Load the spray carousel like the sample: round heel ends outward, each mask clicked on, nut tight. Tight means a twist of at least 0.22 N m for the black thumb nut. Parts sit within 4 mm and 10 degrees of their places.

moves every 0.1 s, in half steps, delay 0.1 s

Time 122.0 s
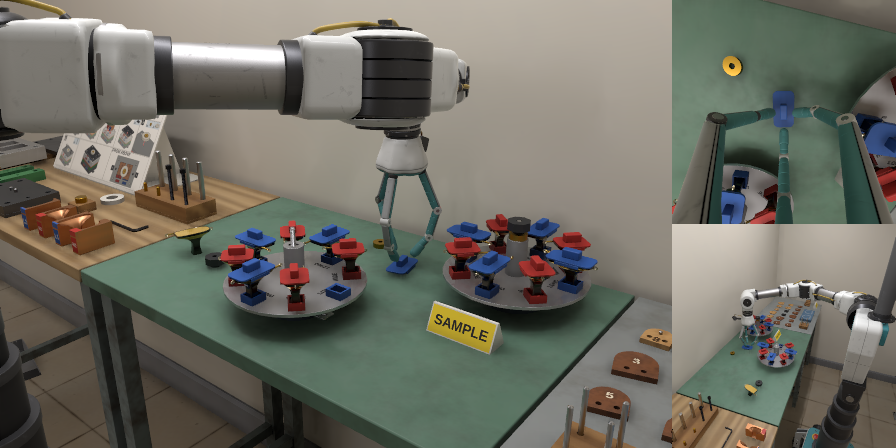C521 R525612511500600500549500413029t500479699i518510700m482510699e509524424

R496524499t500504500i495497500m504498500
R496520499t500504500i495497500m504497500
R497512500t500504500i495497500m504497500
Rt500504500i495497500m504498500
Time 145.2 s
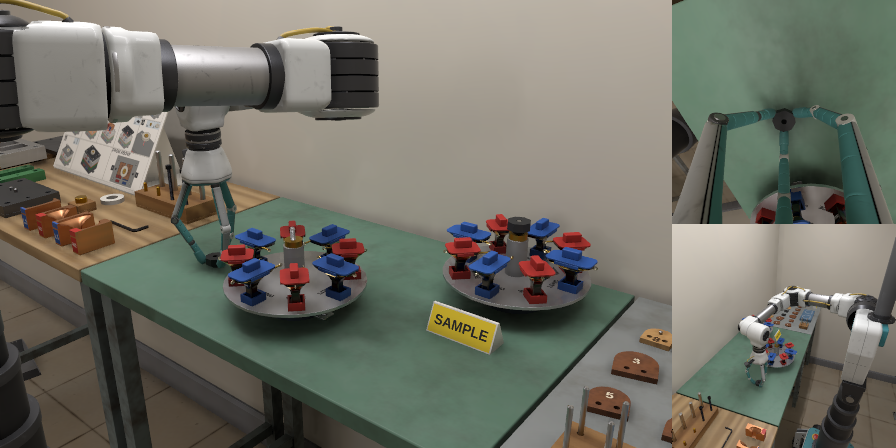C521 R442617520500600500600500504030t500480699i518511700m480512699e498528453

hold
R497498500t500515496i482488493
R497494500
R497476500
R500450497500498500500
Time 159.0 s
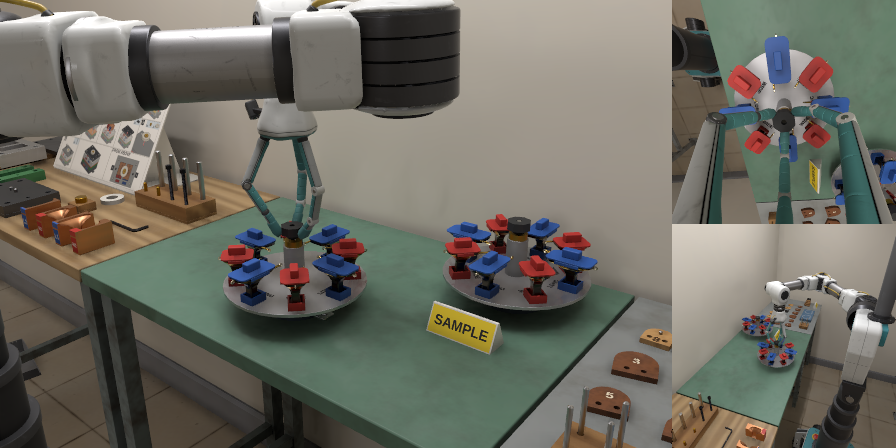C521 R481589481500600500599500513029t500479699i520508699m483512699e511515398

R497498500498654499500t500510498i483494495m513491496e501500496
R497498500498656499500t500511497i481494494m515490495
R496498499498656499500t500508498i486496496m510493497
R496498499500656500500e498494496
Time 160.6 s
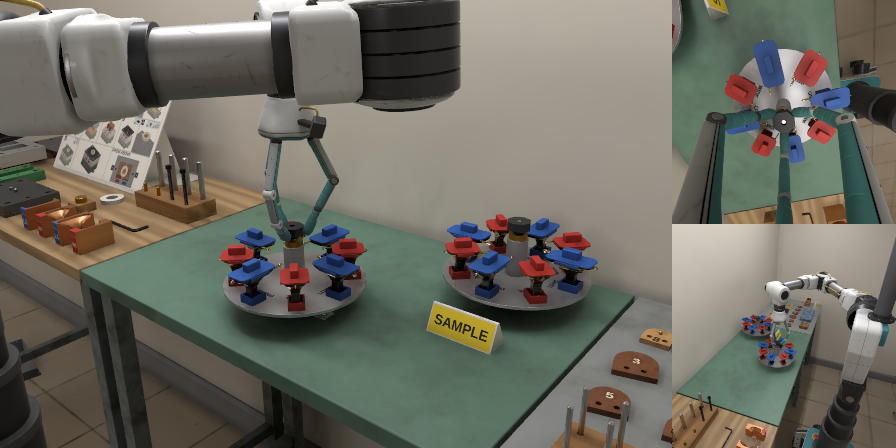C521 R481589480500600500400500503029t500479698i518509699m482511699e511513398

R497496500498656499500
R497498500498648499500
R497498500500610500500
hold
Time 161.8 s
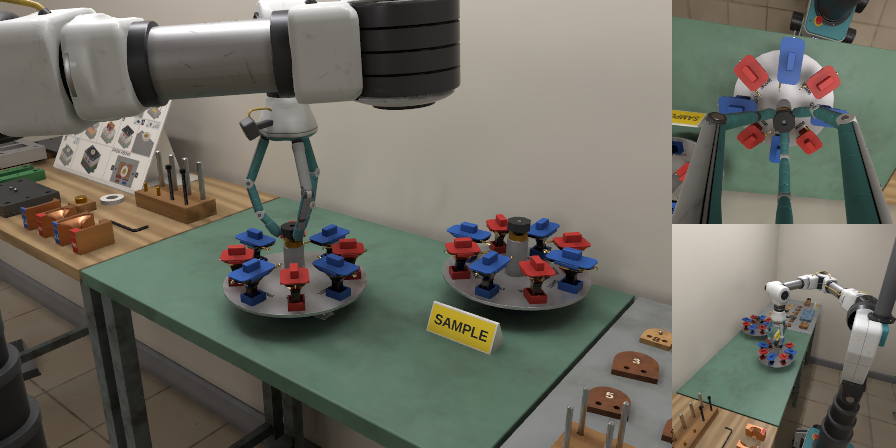C521 R480589480500600500455500589031t500479699i519510699m481512699e511513398

R497498500500424500500t500498500i502501500m499501500e500496494
R497498500500390500500t500498500i502501500m499502500
R496496502500366500500t500497500i502501500m498502500
R497498500502352501500t500499500
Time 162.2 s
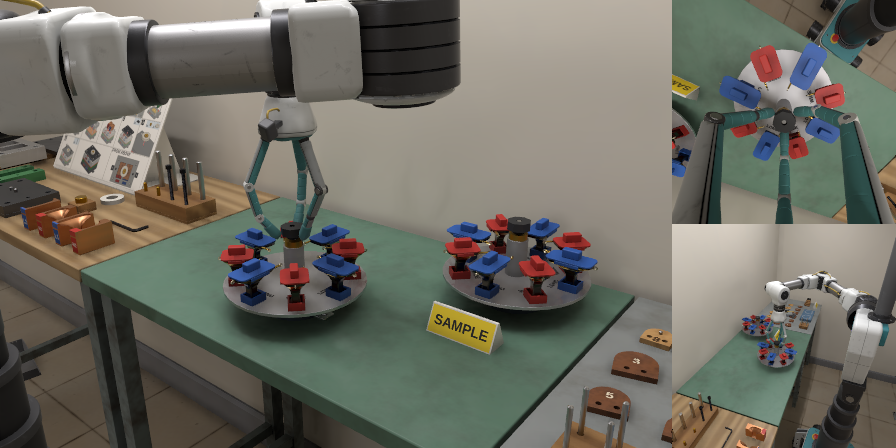C521 R481589481500600499423500564036t500476699i521511699m479513699e511513398

R497498500502348501500t500499500i502501500m499500500
R497498500502346501500t500499500i502501500m499500500e500502494
R497498500500346500500t500498500i501501500
R497498500500346500500t500498501m499500500
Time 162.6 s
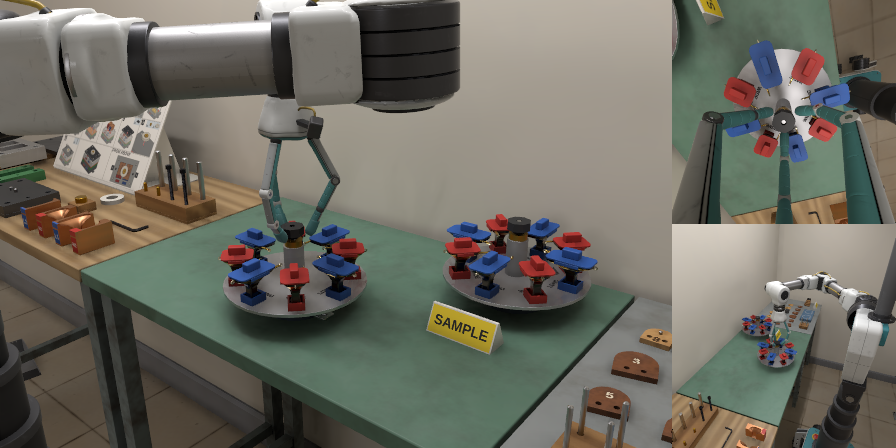C521 R481589480499600499401499489040t500474699i523513700m477514699e511514398

R497498500500346500500i500501500
R497498500502346501500e500504494
R497498500502344501500
R497498500502344501500
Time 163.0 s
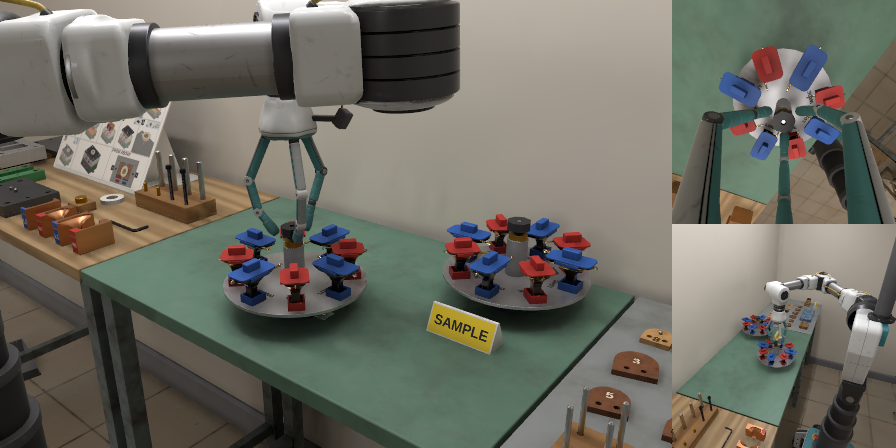C521 R481589481500600499441499420041t500473700i523513700m477514699e511514398

R497496500502344501500e499502492
R497498500500346500500
R497498500500346500500
R494498500500346500500
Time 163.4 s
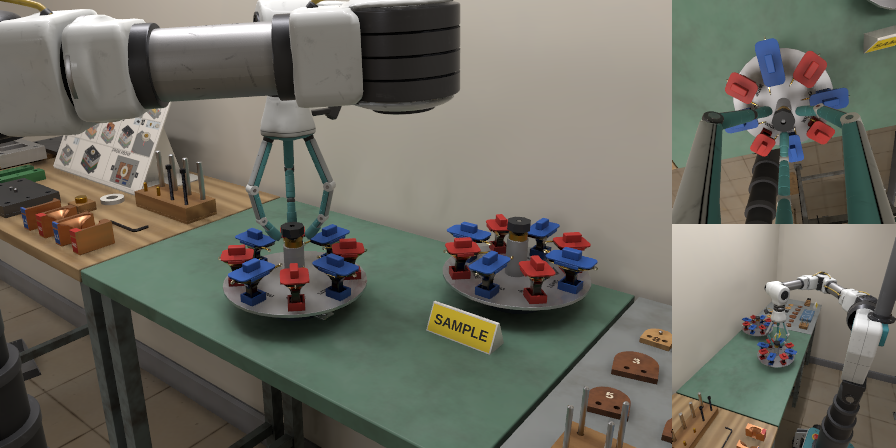C521 R481589481500600499519499402042t500473700i523514700m477514699e511514398

R497498500502346501500e499502492
R497496500502346501500
R497496500502346501500
R497498500502344501500
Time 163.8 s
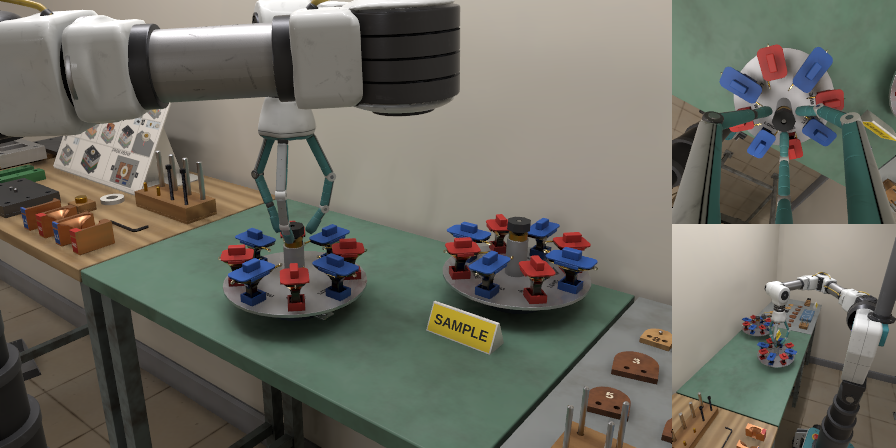C521 R481589481500600500585500447042t500473700i523514700m477514699e511514398

R497498500500344500500e500502494
R497498500500344500500
R497498500500346500500
R497498500500346500500
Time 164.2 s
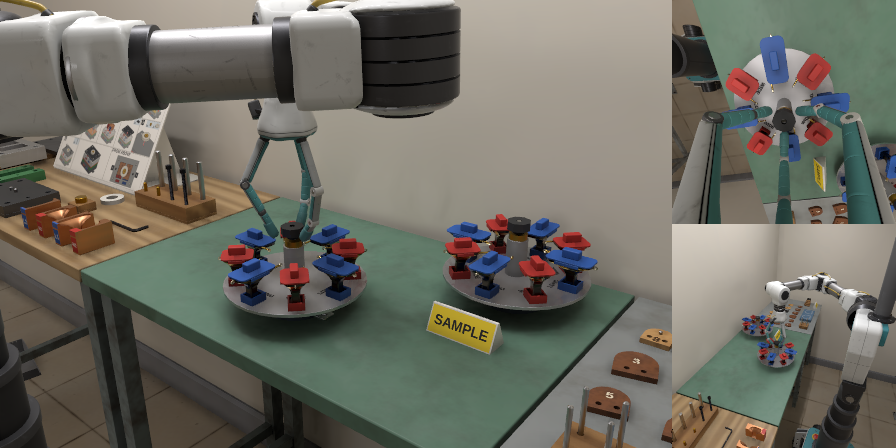C521 R481589481500600500596500527042t500473700i523514700m477514699e511515398

R497498500500346500500e501502490
R497498500500346500500
R497498500500346500500
R497498500500352500500
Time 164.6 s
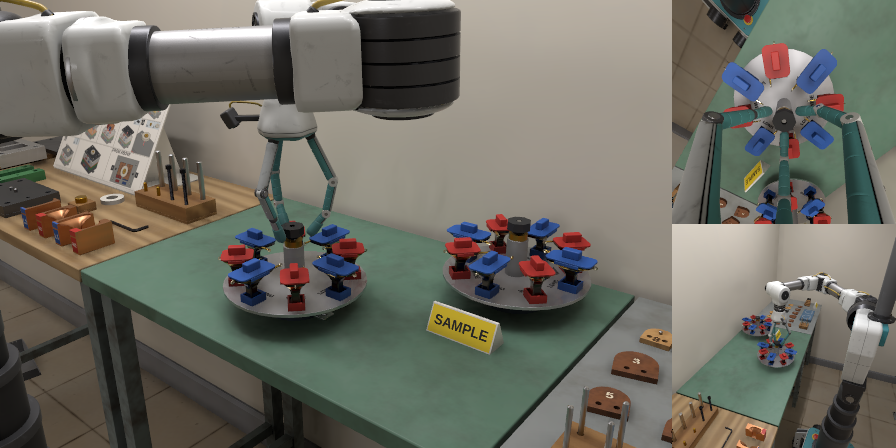C521 R481589481500600500546500589042t500473700i523514700m477514699e511515398

R497498500500390500500
hold
R497498500500472500500
hold
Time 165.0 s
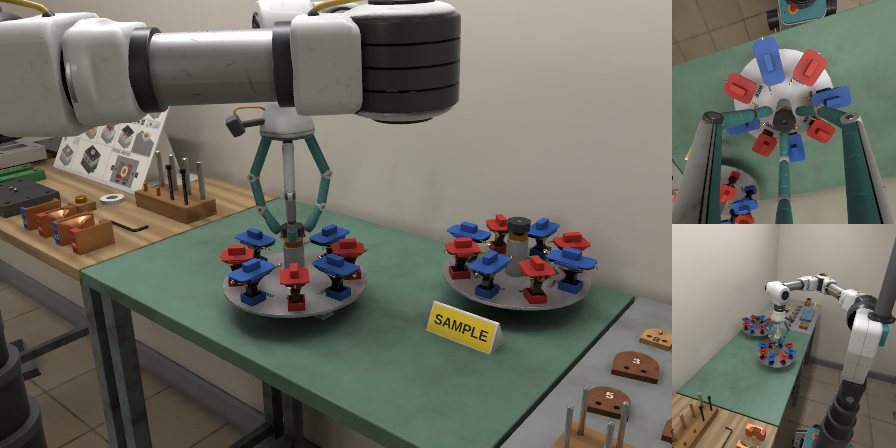C521 R481589481500600500492500600042t500473700i523514700m477514699e511516398

hold
hold
R497496500500506500500t500503500i497499500m502498500
R497496500500514500500t500506500i496497500m504497500e500496494
R497498500500526500500i496497500
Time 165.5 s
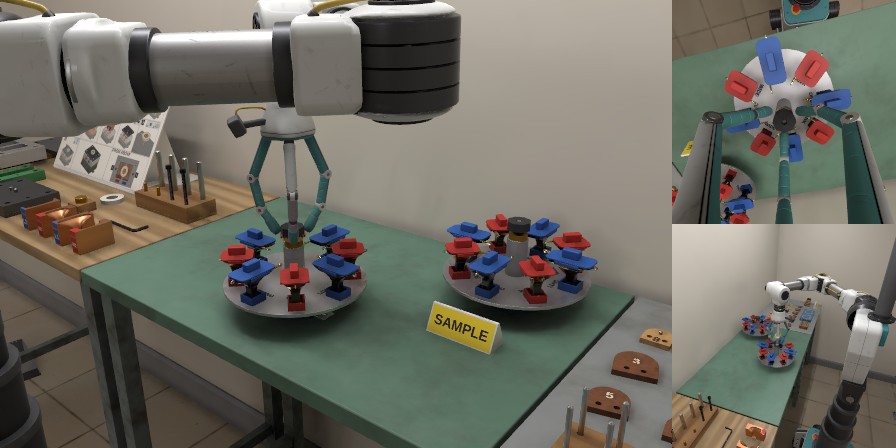C521 R481589481500600500490500599040t500473700i523513700m477514699e511516398

R497498500500542500500t500506500i496497500m504498500
R496498499500576500500t500501500i495498500m504498500
R496498499500610500500i499500500m504498500e498498496
R496498502498634499500t500506498i493497498m505496498
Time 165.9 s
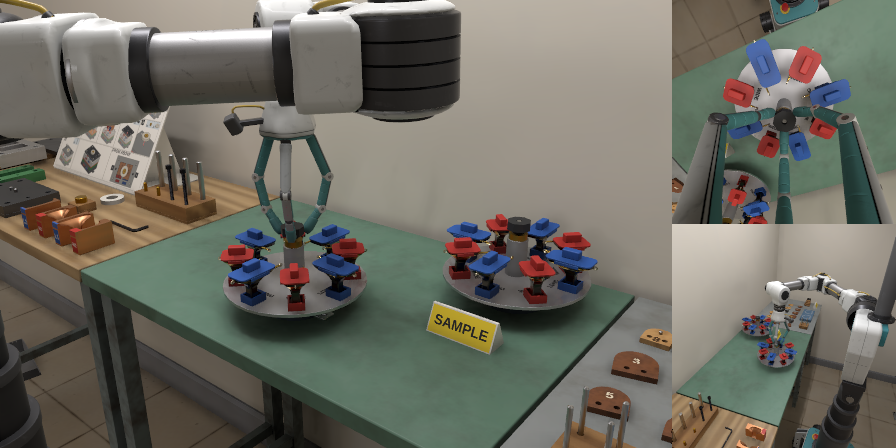C521 R481589481500600500510500599031t500478700i520511700m481511700e511515398

R497498500498648499500t500512496i486493495m511492496
R497498500500652500500t500512496e498498496
R497498500500654500500t500511497m511493496
R497498500501654498500m511493496
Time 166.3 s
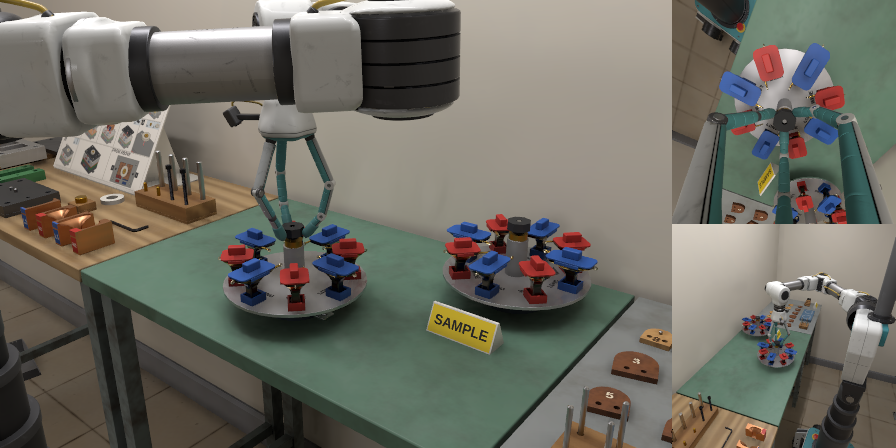C521 R481589481500600500574500567029t500479699i519510700m482511699e511515398

R497498500498656499500
R497498500498656499500e501498493
R499498502498656499500
R499498502500654497500
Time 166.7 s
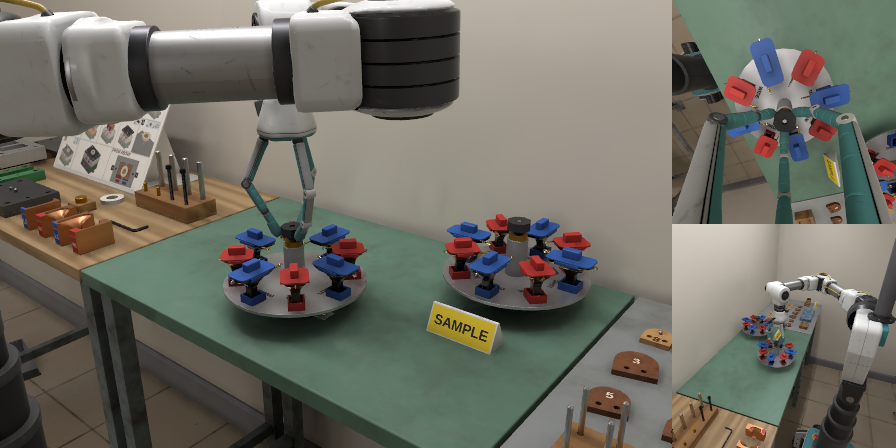C521 R480589481500600500600500491029t500479699i519510700m482511699e511515398

R497498500500654497500t500512497i485492495m512492496e500494494
R498498499501654498500t500514496i483491494m514491495
R498498499500656500500t500515496i482490494m516490494
R498498499500656500500
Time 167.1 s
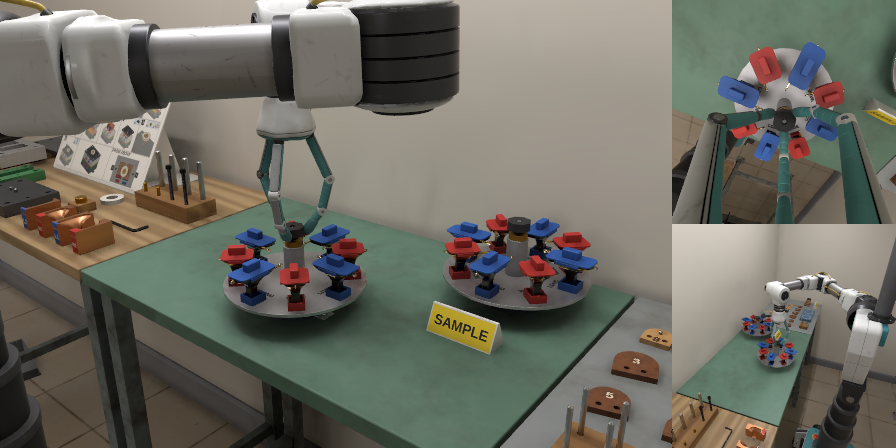C521 R480589481500600500561500421029t500479699i519510699m482510699e511514398

R498498499498656499500e500496497
R498498499498654499500
R498498499498654499500
R498498499500654500500
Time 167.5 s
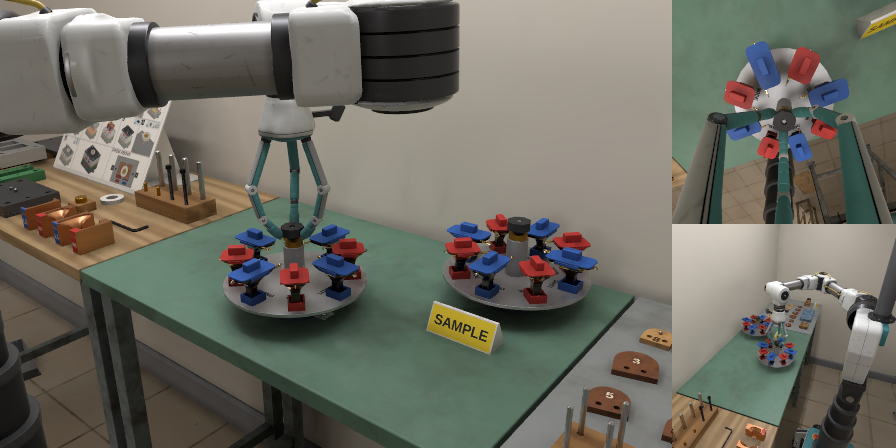C521 R481589481500600500483500401029t500479699i518510699m482510699e511514398

R497498497500656500500
R497498497498656499500e501498493
R496498499498656499500
R496498499498654499500
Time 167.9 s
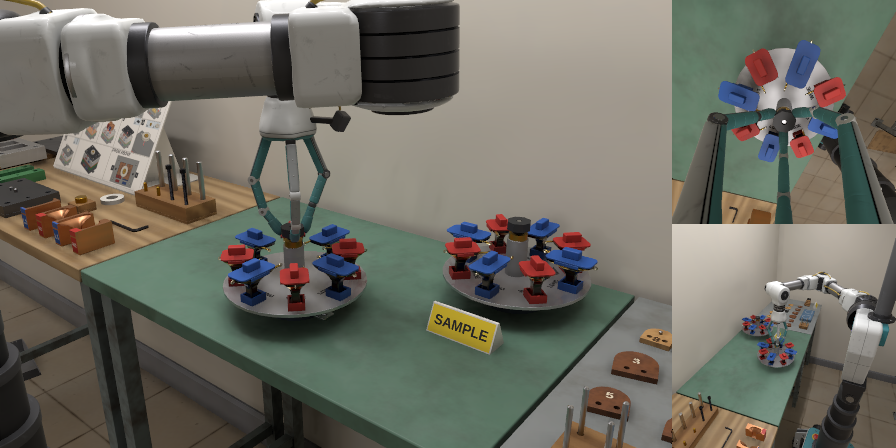C521 R481589481500600500416500445029t500479699i518510699m482510699e511514398

R496498499498654499500e501498493
R496498499500654500500t500510497i488493496m512494496
R496498499500656500500t500512497i486492495m514493495
R496498499500656500500t500513496i484491494m515492494e499496492
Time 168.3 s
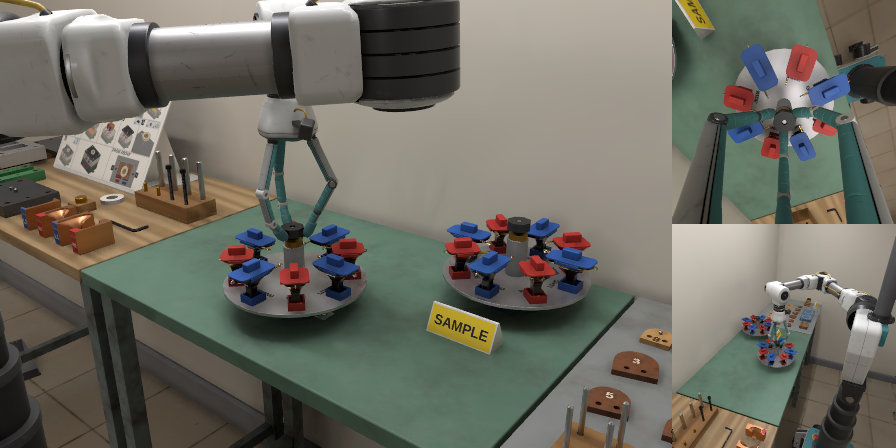C521 R481589481500600500403500524029t500479699i518510699m482510699e511513398

R496498499500648500500t500515496i483490494m517491494
R496498499500610500500
Ri483489493
Rt500514496m517490494
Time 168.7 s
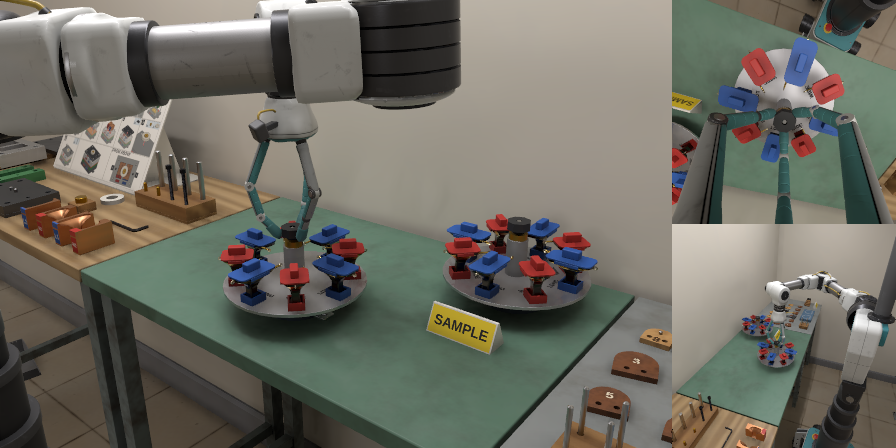C521 R481589481500600500447500585029t500480699i518510699m482510699e511513398

hold
hold
hold
R496498502500494500500t500511497i487492496m513493496
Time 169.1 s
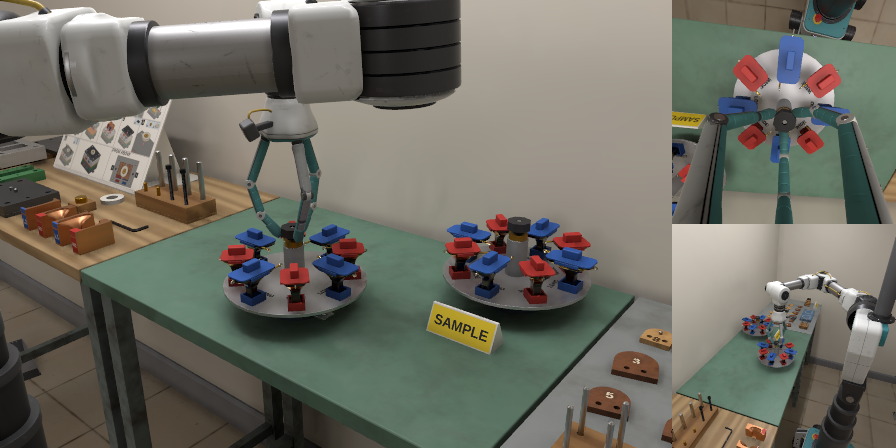C521 R481589481500600500458500591029t500480699i518510699m482510699e511513397

R496498502500486500500t500504499i496497499m504498499
R496498502500474500500t500499500i501500500m499500500
R497498500500456500500t500499500i501500500m499501500
R497498500500424500500t500499500i502501500m499502500
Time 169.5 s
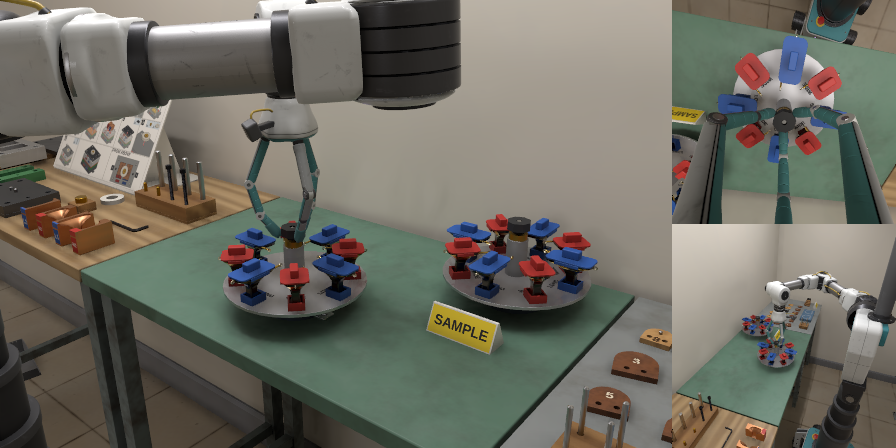C521 R481589481499600500451500587032t500478699i519511700m480510699e511513398

R497498500500390500500t500498500i502501500m499502500e498498499
R497496500500364500500t500495500i504502500m498503500
R497496500500352500500t500496500
R497498500500348500500
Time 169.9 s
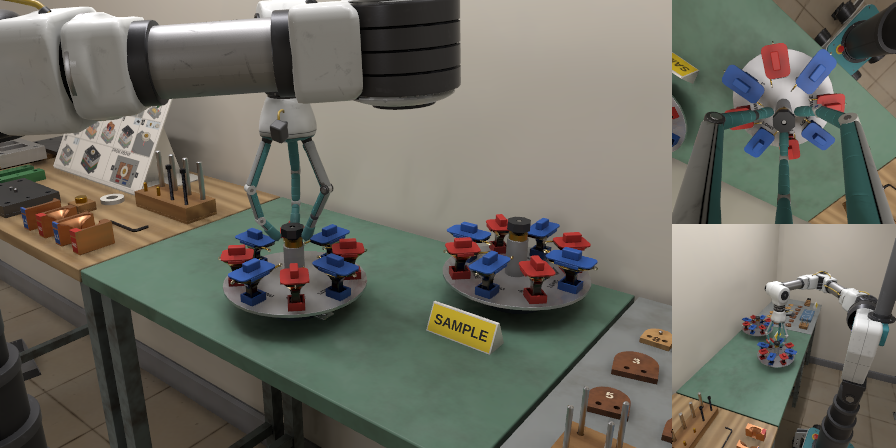C521 R481589481499600500412500547039t500474700i523513700m478513699e511513398

R497498500500346500500
R497498500500346500500e501502493
R497498500500346500500
R497498500502344501500
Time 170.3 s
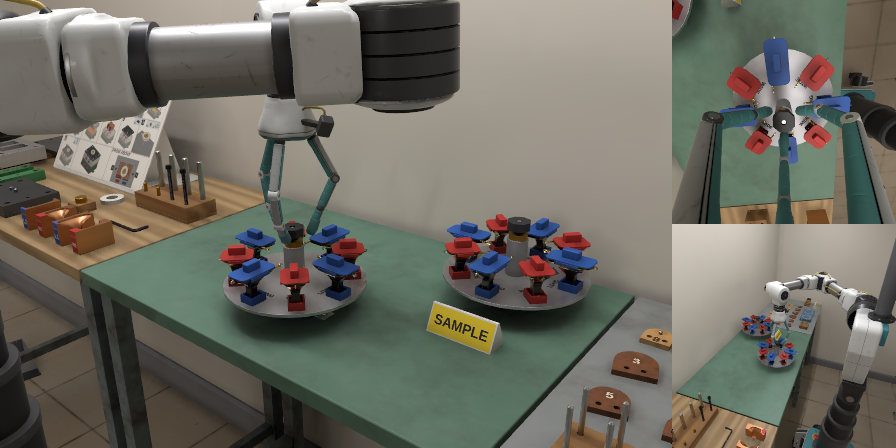C521 R481589481500600499405500468041t500473700i524513700m477514699e511514398

R496498502502344501500
R497498500502344501500e499502492
R497498500500346500500
R497498500500346500500
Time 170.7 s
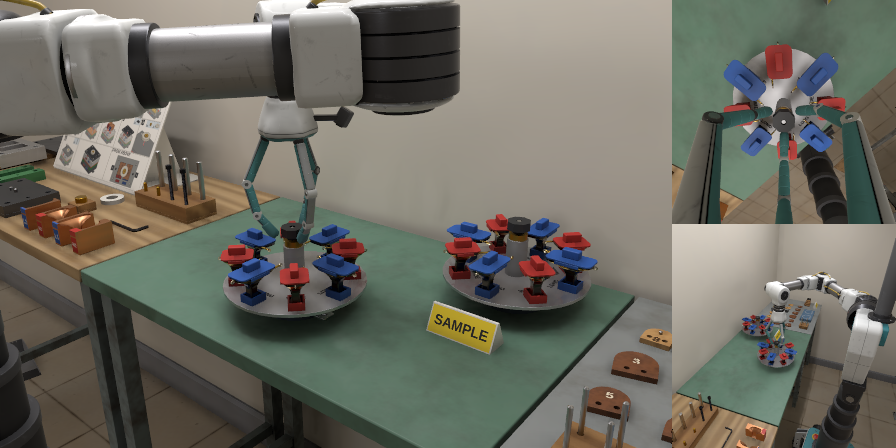C521 R481589481500600499459499409041t500473700i524513700m477514699e511514398

R496498499500346500500
R496498499502344501500
R497498500502344501500e499502492
R497496500502344501500
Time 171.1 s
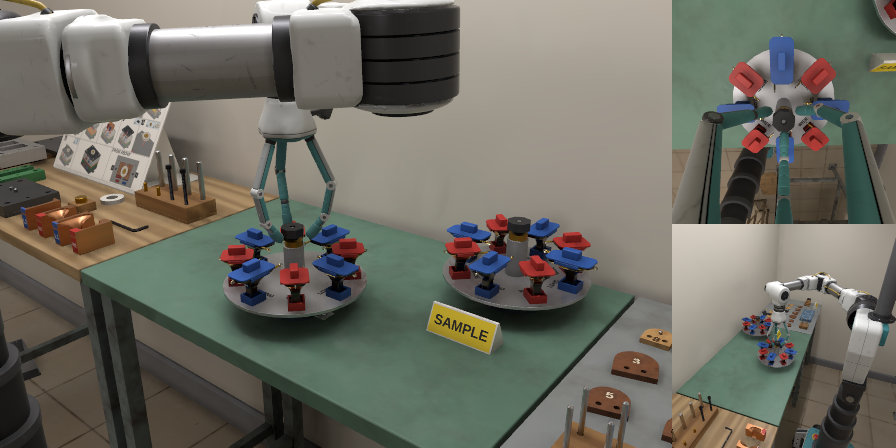C521 R481589481500600500539500408041t500473700i524513700m477514699e511515398

R497498500500346500500
R497498500500346500500
R497498500500346500500e501502490
R497498500502346501500
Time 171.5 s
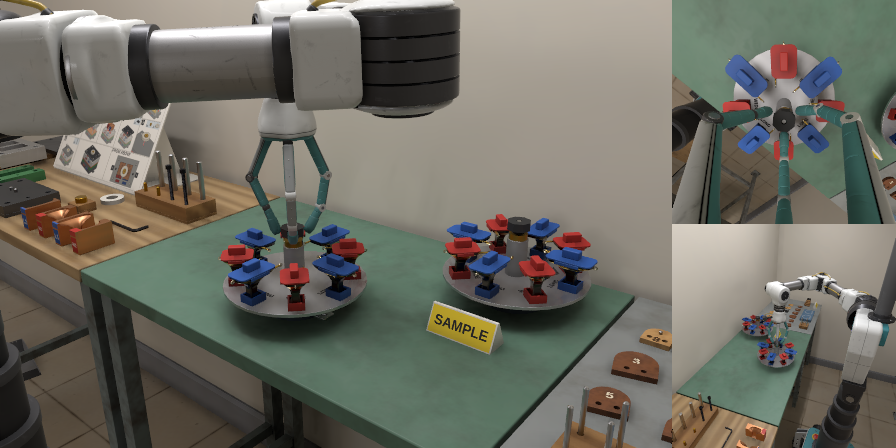C521 R481589481500600500594500466041t500473700i524513700m477514699e511515398

R497498500502346501500
R497498500500344500500
R497498500500344500500e501502493
R497498500500344500500
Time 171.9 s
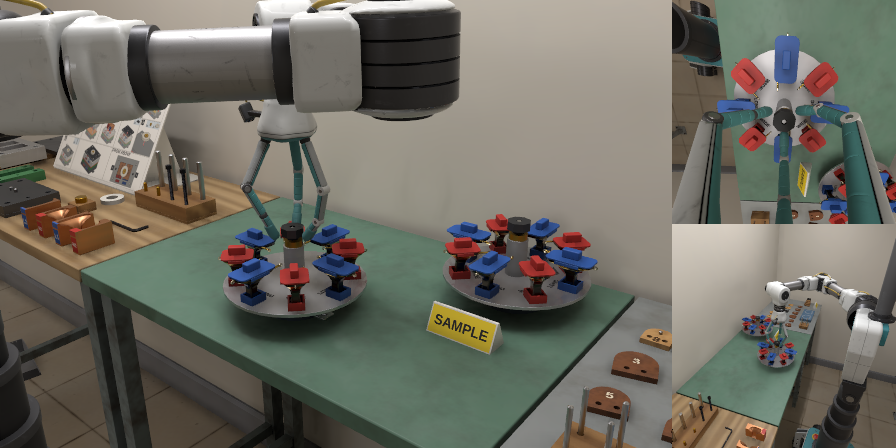C521 R481589481500600500589500546041t500473700i524513700m477514699e511515398

R497498500500346500500
R497496500500346500500e500500494
R497496500500352500500
R497498500500390500500
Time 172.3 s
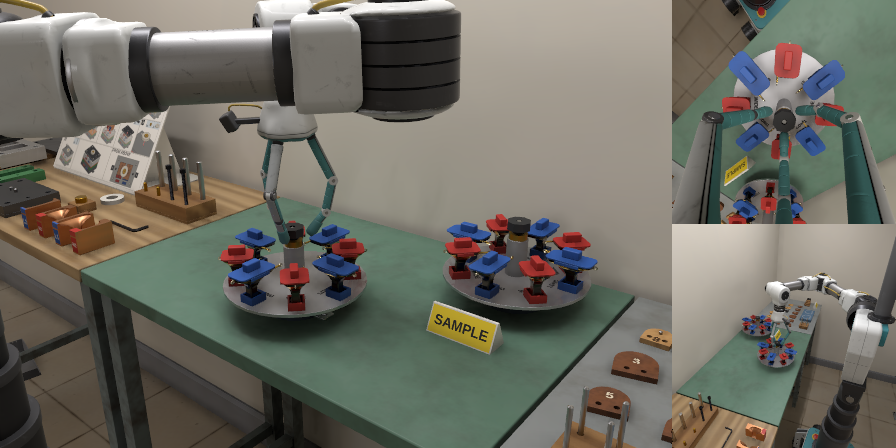C521 R481589481500600500527500596041t500473700i524513700m477514699e511515398

hold
R497498500500472500500
R497498500
hold
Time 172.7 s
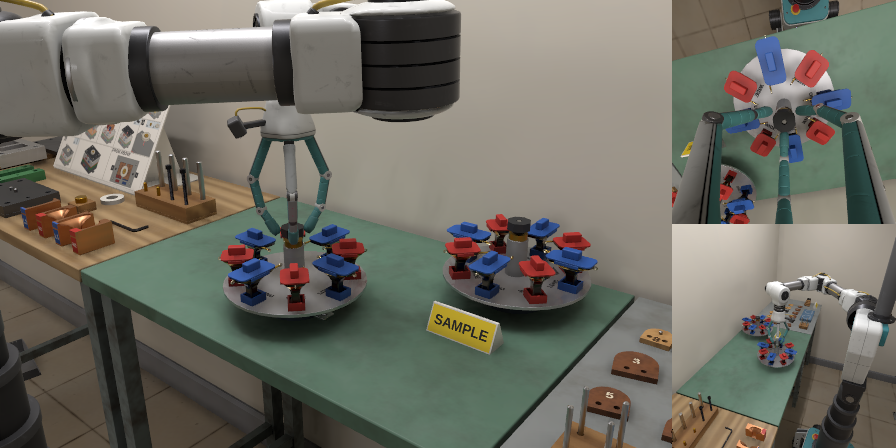C521 R481589481500600500489500599041t500473700i524513700m477514699e511515398

hold
R497498500500506500500t500503500i497499500m502498500
R497498500500514500500t500505500i495498500m504497500
R497498500500526500500t500505500i495498500
R497498500500542500500t500505500i495497500m504498500
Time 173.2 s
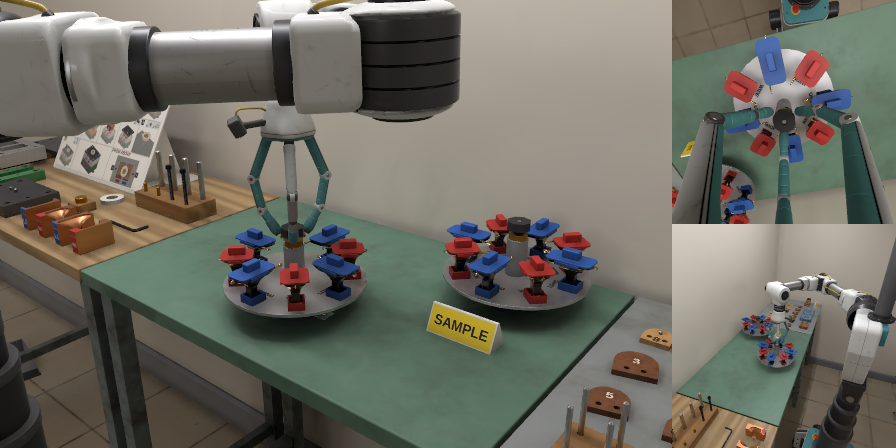C521 R481589481500600500491500600036t500476699i521512700m479512699e511516398

R497498500498576499500t500505500i499500500m504498500
R497498500498610499500t500504499i493497498m505496499e501498493
R497498500498636499500t500511496i483491494m514489495
R497498500500648500500t500514495i479489492m517487493
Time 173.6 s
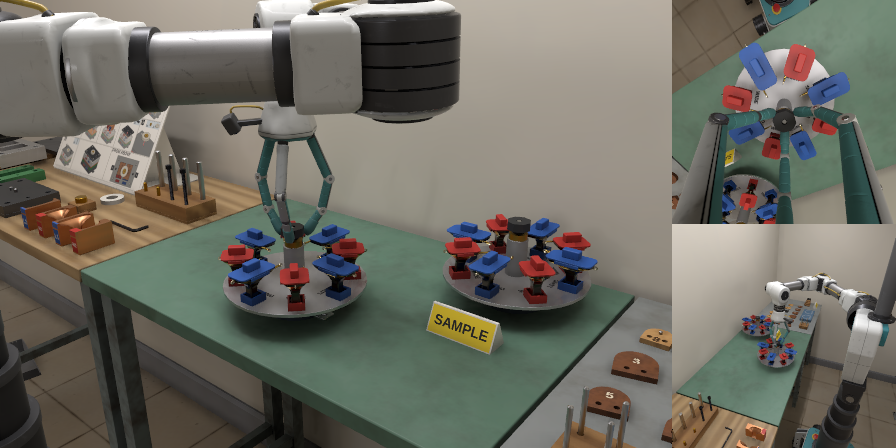C521 R481589481500600500524500597031t500479700i520511700m482512700e511516398

R496498499500652500500t500514495e499496492
R496498499501654498500i481490493
R497496500498656499500
R497496500498656499500
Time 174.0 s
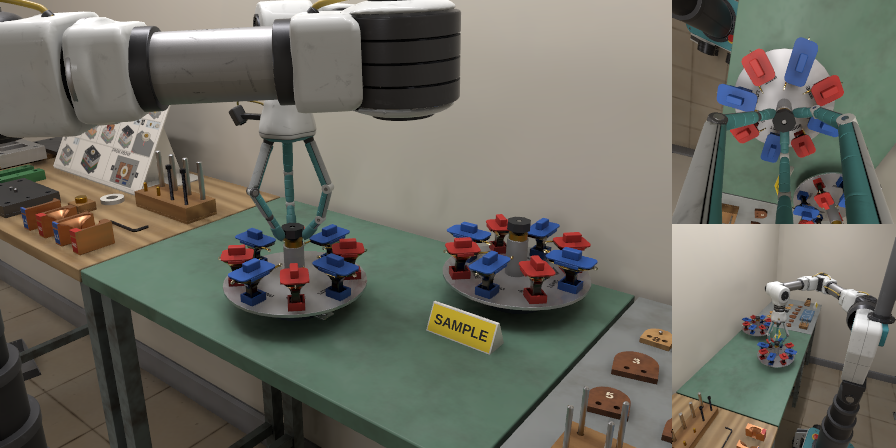C521 R481589481500600500586500551029t500480699i519511699m483511699e511515398

R497496500500656500500e499498492
R497496500501654498500
R497496500500654497500
R497498500498656499500m515487494
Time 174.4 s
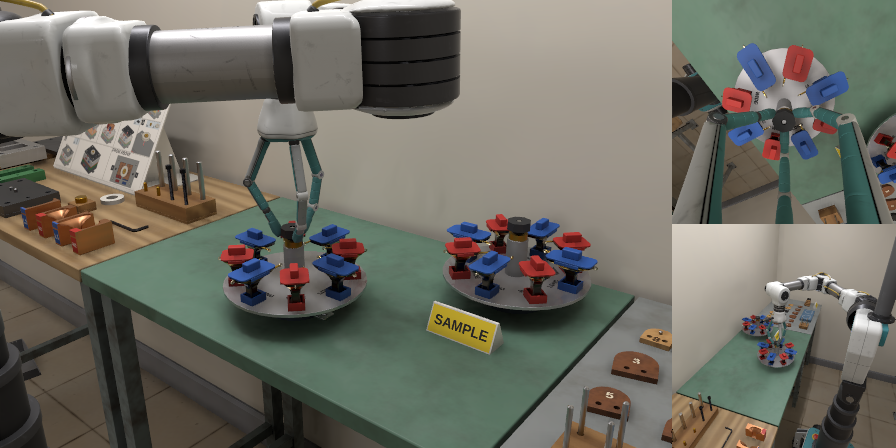C521 R481589481500600500596500471029t500480699i518510699m483511699e511515398

R497496500498656499500e501498496
R497496500500656500500
R497496500501654498500
R497496500500654500500e499496492
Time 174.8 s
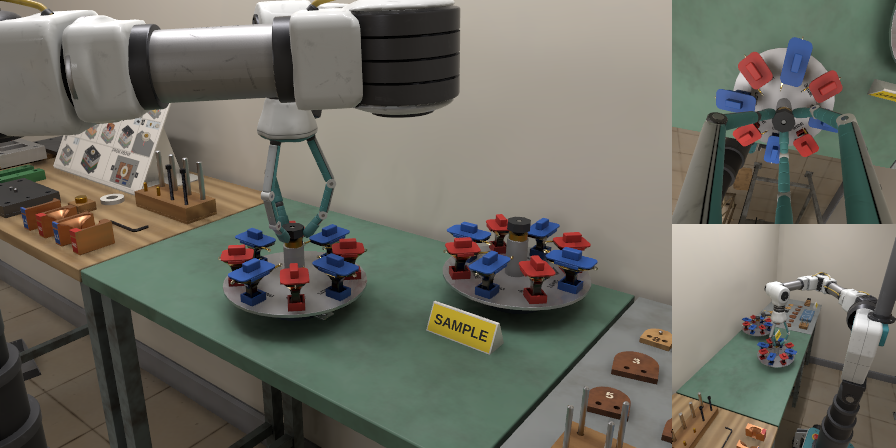C521 R481589481500600500544500410029t500479699i518510699m482510699e511515398

R497496500498656499500
R497496500498656499500
R497498500498656499500i483490494m516487493
R497498500498656499500e500496494
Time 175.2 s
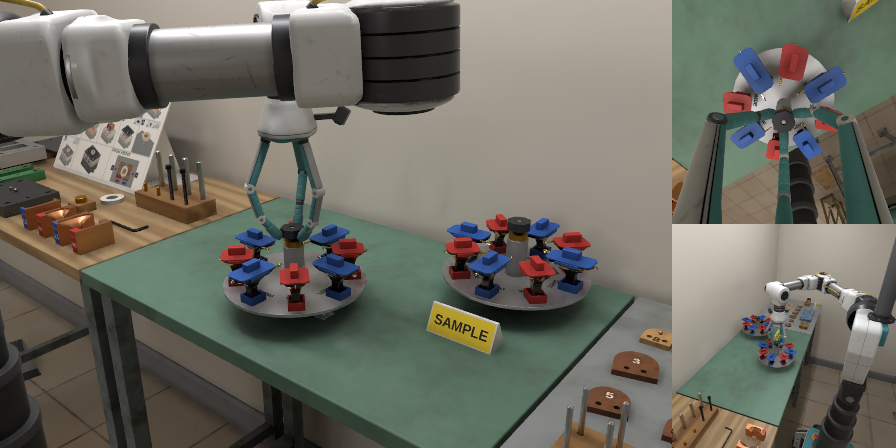C521 R481589481500600500464499407029t500479699i518511699m482510699e511514398

R497498500498656499500
R497496500498656499500
R497496500500654497500
R497496500500654497500
